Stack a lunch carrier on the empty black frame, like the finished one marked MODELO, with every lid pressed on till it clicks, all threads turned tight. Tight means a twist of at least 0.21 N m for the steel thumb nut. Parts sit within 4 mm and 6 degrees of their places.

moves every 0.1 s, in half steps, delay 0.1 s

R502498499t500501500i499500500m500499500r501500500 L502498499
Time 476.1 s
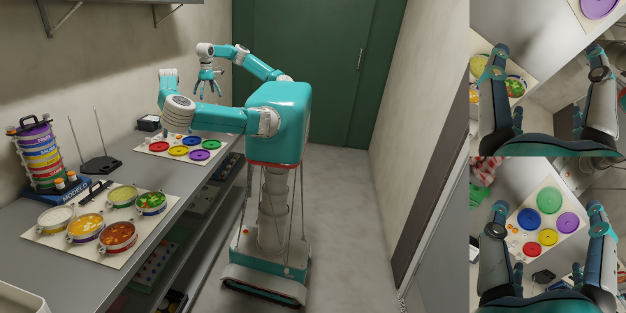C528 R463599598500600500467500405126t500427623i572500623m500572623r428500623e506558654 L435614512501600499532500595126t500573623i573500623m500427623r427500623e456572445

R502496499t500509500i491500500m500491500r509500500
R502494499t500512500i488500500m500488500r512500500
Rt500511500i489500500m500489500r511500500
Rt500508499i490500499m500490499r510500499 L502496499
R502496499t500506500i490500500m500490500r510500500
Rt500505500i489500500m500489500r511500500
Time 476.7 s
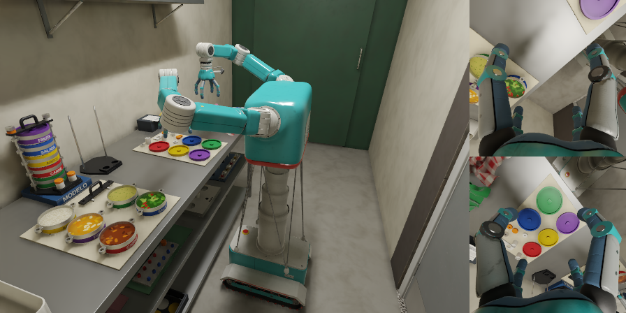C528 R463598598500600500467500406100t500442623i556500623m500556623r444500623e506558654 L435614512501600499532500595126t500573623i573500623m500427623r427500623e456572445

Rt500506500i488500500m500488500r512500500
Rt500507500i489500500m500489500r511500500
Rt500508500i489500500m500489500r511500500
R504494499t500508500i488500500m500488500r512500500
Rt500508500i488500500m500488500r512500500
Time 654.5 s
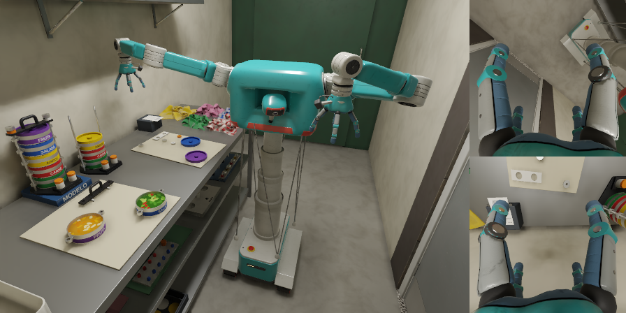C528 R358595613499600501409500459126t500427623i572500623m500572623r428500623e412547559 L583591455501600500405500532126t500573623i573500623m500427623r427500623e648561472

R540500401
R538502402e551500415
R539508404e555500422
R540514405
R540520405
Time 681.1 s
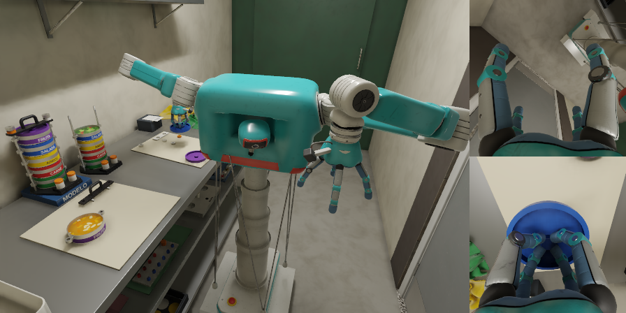C528 R420641596500600500402501479014t500487622i514500622m500514622r486500622e386552538 L556591372501600500405500531126t500573623i573500623m500427623r427500623e621561391

R426430459498490501500
R426430459500492500500
R424430459500492500500e479488419
R424430459500490500500
R426430459498490501500
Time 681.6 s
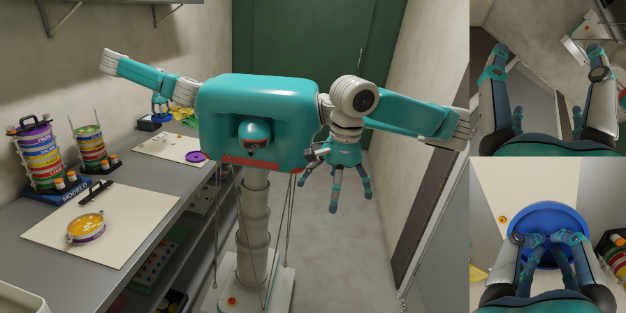C528 R397620584501600501405501470014t500487622i514500622m500514622r486500622e379547516 L556591372501600500405500531126t500573623i573500623m500427623r427500623e621561391

R426430459498492501500
R426430461500492500500
R424430459500490500500
R423432457498490501500
R421438456498492501500
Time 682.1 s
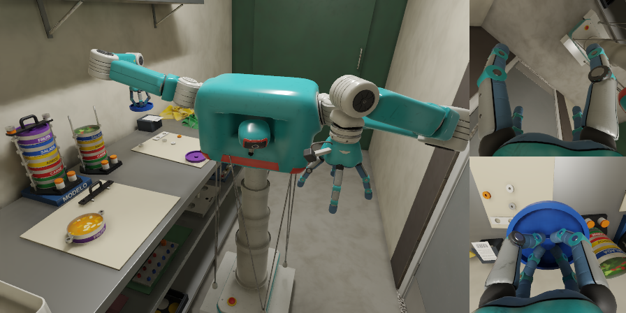C528 R376601572501600500408501462014t500487622i514500622m500514622r486500622e379545500 L556591372501600501405500531126t500573623i573500623m500427623r427500623e621561391

R416446455500492500500
R412458452
R407472450
R406484448
R404492448
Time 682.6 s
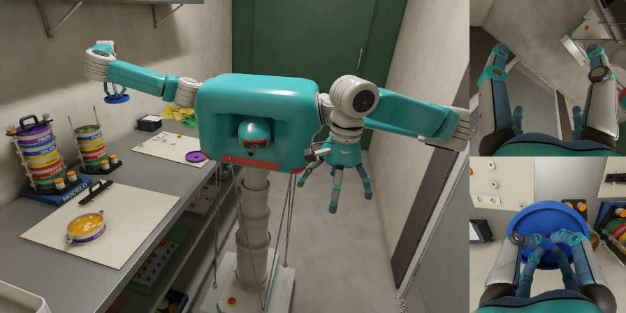C528 R354592561501600501409501459014t500487622i514500622m500514622r486500622e380545492 L556591372501600501405500531126t500573623i573500623m500427623r427500623e621561391

R404496448
R409500451
R418500455
R434508465
R454522476499498502500
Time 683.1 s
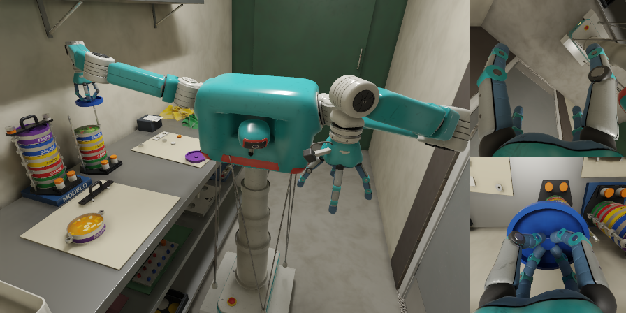C528 R328593546501600501409501459014t500487622i514500622m500514622r486500622e378548495 L556591372501600501405500531126t500573623i573500623m500427623r427500623e621561391

R471544487
R488566493
R496582499t500528478m500461462
R500586500
R501574502e495522497
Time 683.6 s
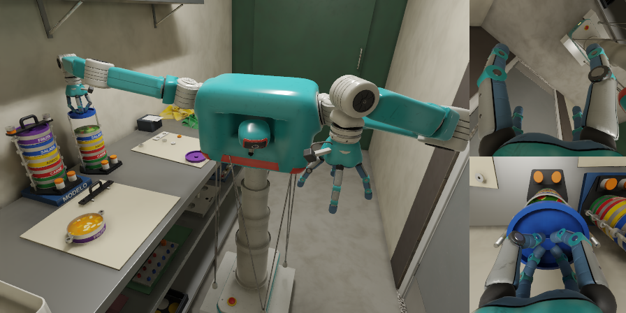C528 R324611544500600501409500458014t500487622i514500622m500514622r486500622e377555494 L556591372501600501405500531126t500573623i573500623m500427623r427500623e621561391

R501552502e497512503
R502528501
R502510501
hold
hold
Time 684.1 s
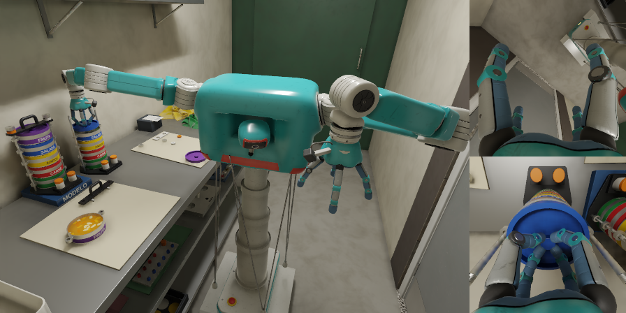C528 R324620545500600501409500458014t500487622i514500622m500514622r486500622e376557495 L556591372501600501405500531126t500573623i573500623m500427623r427500623e621561391

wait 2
R500504500
R500512500
R501514502501502502500
R501512502
R502514501
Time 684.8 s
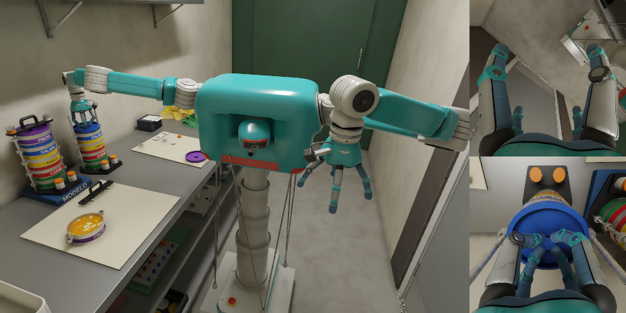C528 R324622545499600501409500459014t500486622i514500622m500514622r486500622e376558494 L556591372501600501405500531126t500573623i573500623m500427623r427500623e621561391

R500518500
R500524500
R500530500
R498532501498500499500
R500528500
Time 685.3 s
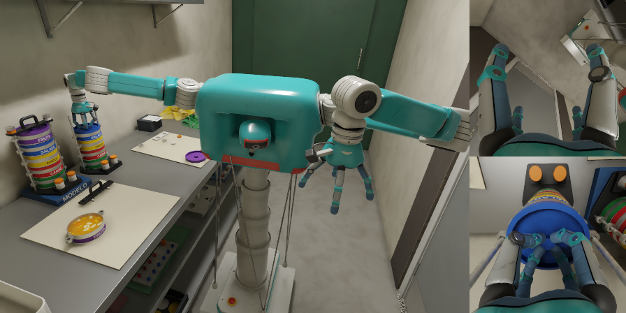C528 R324623545498600501409499458014t500487621i514500621m500514622r486500622e376559495 L557592372500600501405500531126t500573623i573500623m500427623r427500623e621561391

R500518500
R500504500
R500494500
R500486500
R500484500
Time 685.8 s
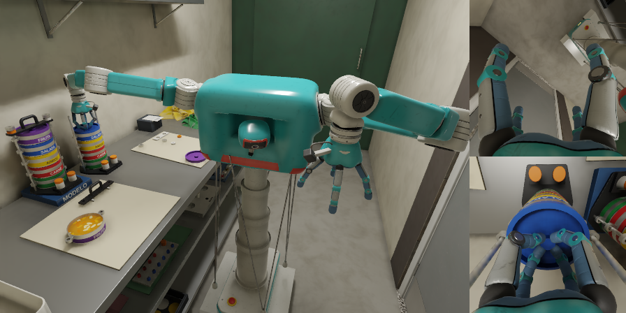C528 R324623544499600500409499459014t500487621i514500622m500514622r486500622e376558494 L556591372501600501405501531126t500573623i573500623m500427623r427500623e621561391

hold
hold
hold
R502502501
R502508501t500522485i468500475m500468475r532500475
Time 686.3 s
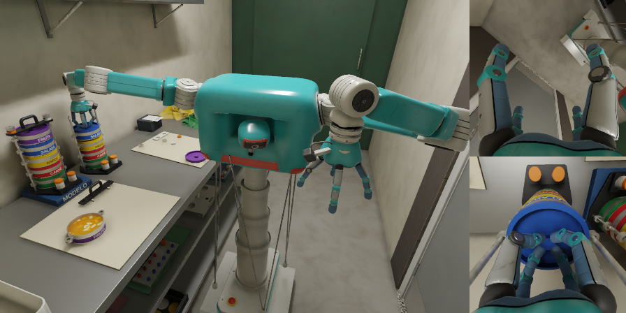C528 R324623544499600500409499459014t500487621i514500622m500514622r486500622e376558494 L556591372501600501405500531126t500573623i573500623m500427623r427500623e621561391

R501506502t500508496i487500494m500487494r513500494
R501498502t500499500i501500500m500501500r499500500
Rt500498500i502500500m500502500r498500500
Rt500497500i502500500m500503500r497500500
Rt500497500i503500500m500503500r497500500
Rt500490500i510500500m500510500r489500500
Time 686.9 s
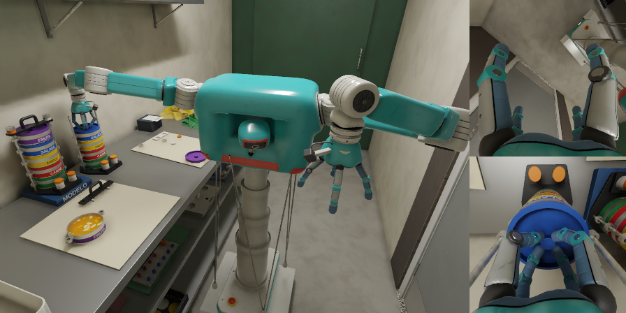C528 R324623544499600500409499458021t500483622i517500622m500518622r483500622e376558494 L556591372501600501405500531126t500573623i573500623m500427623r427500623e621561391

Rt500490501i512500501m500512501r488500501
Rt500490501i513500501m500509501r488500501
Rt500493502i510500501r491500501
Rt500494501i508500500
R500496500t500498501i503500501r498500500
